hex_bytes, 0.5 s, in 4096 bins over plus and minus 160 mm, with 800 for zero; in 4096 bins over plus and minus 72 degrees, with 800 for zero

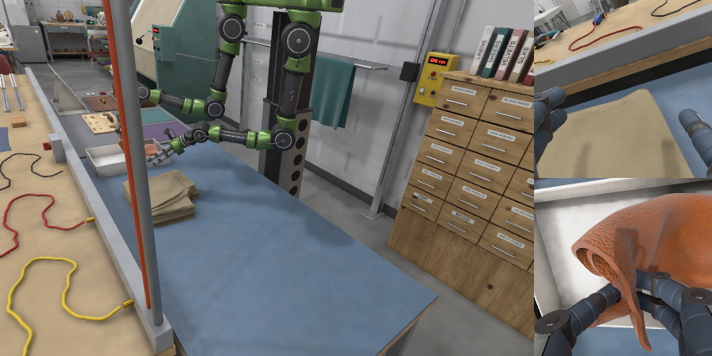R -641 608 1437, -11 99 -9, 78 14 61, 7, tips 0 -10 145, 12 14 145, -12 15 145. L -429 584 1172, -72 38 -58, -45 39 80, 109, tips 0 64 145, 12 -62 147, -12 -62 147. Base. Camera 737, 4 47 88, 100 -8 0

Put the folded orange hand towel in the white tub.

7FB6849E2800800800FFE80080080080080080080080080080080080080080080021B800800800800800800800800800800800800
